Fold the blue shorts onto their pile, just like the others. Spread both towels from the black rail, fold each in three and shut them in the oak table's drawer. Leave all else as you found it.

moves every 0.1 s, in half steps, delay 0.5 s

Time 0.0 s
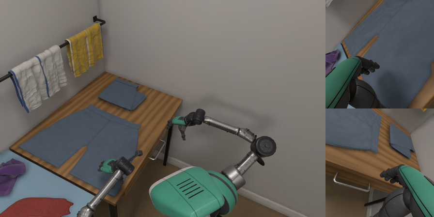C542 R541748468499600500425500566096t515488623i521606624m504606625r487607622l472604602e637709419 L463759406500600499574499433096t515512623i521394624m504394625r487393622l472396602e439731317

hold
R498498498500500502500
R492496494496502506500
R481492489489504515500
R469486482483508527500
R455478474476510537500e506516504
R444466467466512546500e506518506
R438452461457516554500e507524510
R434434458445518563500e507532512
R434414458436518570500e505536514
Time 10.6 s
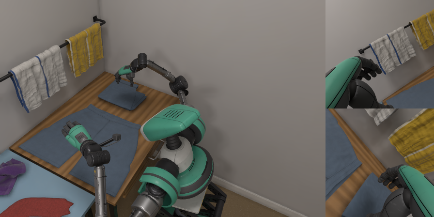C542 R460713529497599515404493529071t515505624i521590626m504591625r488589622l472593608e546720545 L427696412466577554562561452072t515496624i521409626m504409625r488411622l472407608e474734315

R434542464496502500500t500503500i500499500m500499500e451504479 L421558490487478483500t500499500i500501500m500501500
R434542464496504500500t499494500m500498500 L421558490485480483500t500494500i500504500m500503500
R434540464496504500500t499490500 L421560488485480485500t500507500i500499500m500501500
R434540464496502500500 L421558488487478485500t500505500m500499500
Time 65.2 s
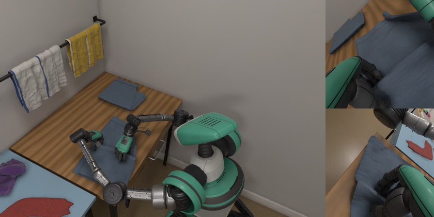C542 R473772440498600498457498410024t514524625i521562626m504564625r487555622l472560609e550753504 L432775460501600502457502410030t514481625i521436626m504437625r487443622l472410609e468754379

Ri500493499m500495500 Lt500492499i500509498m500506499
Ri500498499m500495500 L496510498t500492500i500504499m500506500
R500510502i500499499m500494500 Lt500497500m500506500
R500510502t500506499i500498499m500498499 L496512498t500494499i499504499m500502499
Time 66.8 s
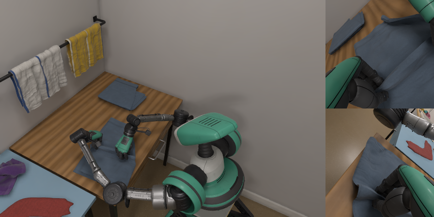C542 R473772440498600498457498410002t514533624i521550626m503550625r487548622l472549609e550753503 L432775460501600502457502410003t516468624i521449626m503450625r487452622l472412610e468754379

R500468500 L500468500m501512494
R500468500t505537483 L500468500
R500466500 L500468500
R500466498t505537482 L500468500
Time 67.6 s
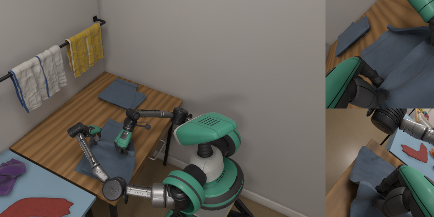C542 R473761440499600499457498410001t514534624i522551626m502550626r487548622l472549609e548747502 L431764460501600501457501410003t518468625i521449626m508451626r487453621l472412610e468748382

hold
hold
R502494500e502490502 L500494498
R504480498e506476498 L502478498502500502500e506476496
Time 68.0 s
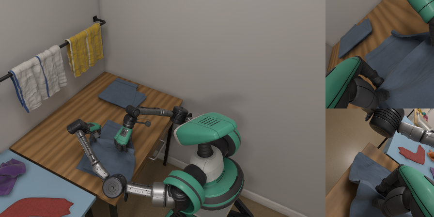C542 R472756440499600499457498410001t514534625i522551626m502550626r487548622l472549609e547744501 L432759460501600501457501410003t518468625i521449626m508451626r487453621l472412610e468746383

R504464498e512458491 L504460498e512454497
R506450496500500502500e513444485 L506446498e518436503
R506444498e513440483 L504444498e521430509
R502444500e511440481 L500446498e521430509
R500456502e511446483 L500456500e519436509
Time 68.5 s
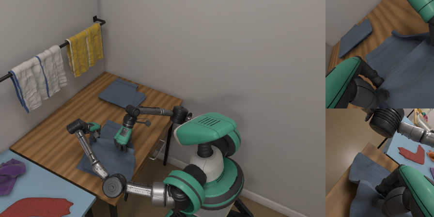C542 R472755440499600499457498410001t514534625i522551626m502550626r487548622l472549609e548743501 L431758460501600501457502410003t518468625i521449626m508451626r487453621l472412610e468745383

R500460500e511448485 L498458500e519440509
R500464500e511452485 L500464502e519444511
R500462500e509452483 L500462500e519442511
R502462502e509452485 L500462500e521440513
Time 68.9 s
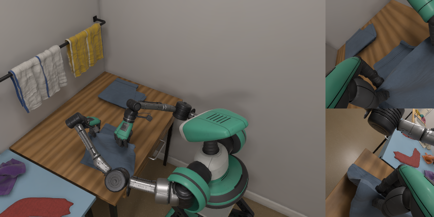C542 R473743440498600499457498410001t514534625i522551626m502550626r487548622l472549609e550732498 L432746459500600502457502410003t518468625i521449626m508451626r487453621l472412610e471733384

R502462502e509452485 L500462500e521438517
R500466500e509454483 L500468502e523436519
R500474500e509456483 L498478500498500500500e525438521
R500488500500500498500e505474490 Le517460517
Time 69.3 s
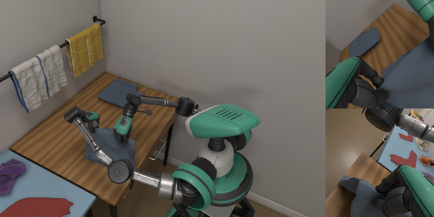C542 R473735440498600499457498410001t514534625i522551626m502550626r487548622l472549609e552721495 L432737460500600502457502410003t518468625i521449626m508451626r487453621l472412610e475719386

R500498502 L500500502
R498504502
hold
hold
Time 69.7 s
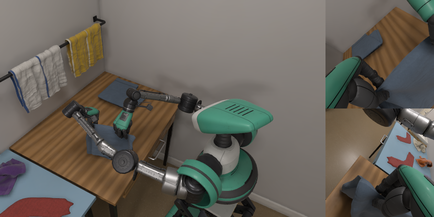C542 R473727440498600499457498410001t514534625i522551626m502550626r487548622l472549609e555710492 L432729460500600502457502410003t518468625i521449626m508451626r487453621l472412610e480706389

hold
hold
hold
hold
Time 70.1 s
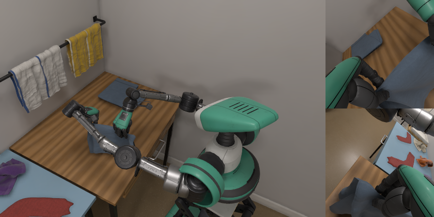C542 R472727440500600499457499410001t514534625i522551626m502550626r487548622l472549609e555707490 L431730460500600501457501410003t518468625i521450626m508451626r487453621l472412610e482701391

hold
hold
hold
hold
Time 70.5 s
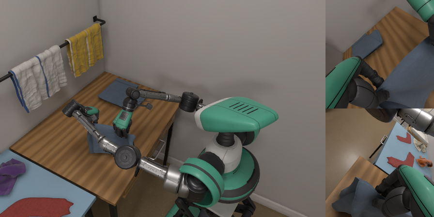C542 R472726440499600499457499410001t514534625i522551626m502550626r487548622l472549609e555707490 L432729460500600502457502410003t518468625i521450626m508451626r487453621l472412610e482701391

hold
hold
hold
hold
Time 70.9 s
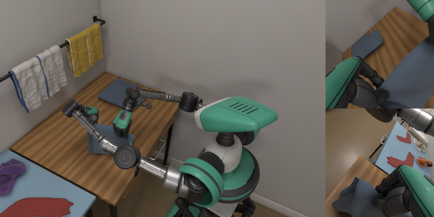C542 R472726440499600499457499410001t514534625i522551626m502550626r487548622l472549609e555707490 L431729460500600502457502410003t518468625i521450626m508451626r487453621l472412610e482701391

hold
hold
hold
hold
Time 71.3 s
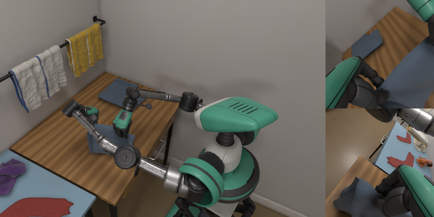C542 R472726440499600499457499410001t514534625i522551626m502550626r487548622l472549609e555707490 L431729460500600502457502410003t518468625i521450626m508451626r487453621l472412610e482701391

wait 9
R501482510506496502500 L500480508506494500500
R501464522514494503500 L499464516514490501500
R504454528516494505500 L499456518518488503500
R504456528518494503500e502452496 L499456518518486503500
R502456528518494503500e502442494 L499456520518486503500
R501456526518494503500e501444490 L499458520516488503500
R501456526516494505500e504448492 L499458520516488503500
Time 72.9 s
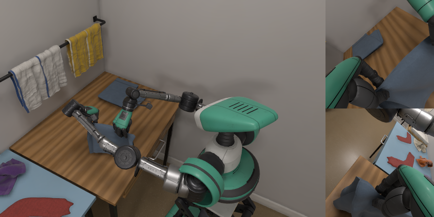C542 R472725441499600501458500409001t514534625i522551626m502550626r487548622l472549609e555706490 L431728461500600503459503409003t518468625i521450626m508451626r487453621l472412610e482701391

R501456526516494505500e507446490 L499456520518486503500
R502456528518494503500e509450485 L499458520518486503500
R502456528518494503500e509452481 L499458522518488503500
R502470536516494503500e512466491 L497474526514490503500
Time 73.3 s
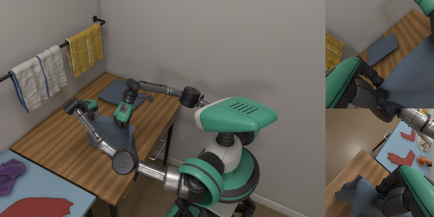C542 R472716448496599514462511408001t514534625i522551626m502550626r487548622l472549609e555696489 L431719466497599516467514407003t518468625i521450626m508451626r487453621l472412610e480703386

R500478544512494503500e510472497 L496478532514490503500
R503486548512496503500e508482504 L498486538514490503500
R503486548512496503500e506488504 L498488538512490503500
R503484548512494503500e504490502 L498486536512490501500
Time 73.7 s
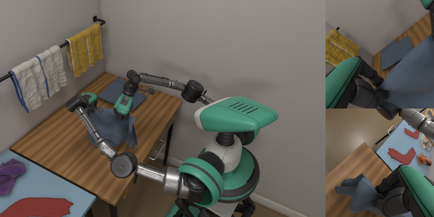C542 R472707454492596526465522409001t515534625i522551626m502550626r487548622l472549609e557685486 L430710471493596528476526406003t518468625i521450626m508451627r487453621l472412610e480704384

R503486548514496503500e504488502 L498484536512492501500
R501486546514496503500 L496484536512492503500
R501486546512496503500 L496484536514490503500
R503486546512496503500 L496488534514490503500
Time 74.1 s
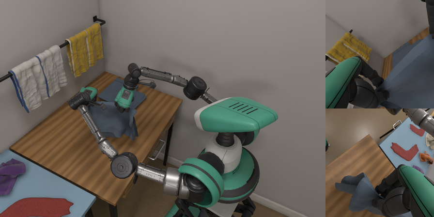C542 R472703463489593536468531410001t515534625i522551626m502550626r487549622l472549609e558679485 L429705478489592537483535408003t517468625i521450626m508451627r487453621l472412610e480705385

R503486548514496503500 L498488536512490503500
R503486548514496503500 L498486536512490503500
R503486548512496503500 L498486536512490503500
R503486546512496501500 L496486536512490503500
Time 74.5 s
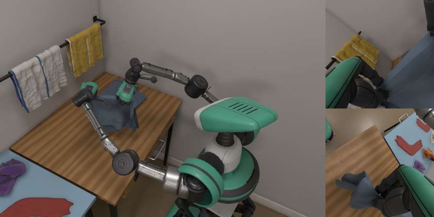C542 R472700474485588544471539413001t514534624i522551626m501550626r487549623l472549609e560677486 L429702486485589544488542410003t517468625i521450626m508451627r487453622l472412610e481705388

R502486544512496501500 L496486534512492503500
R503490526508496502500 L497490520508494502500
R502494508504500502500
hold
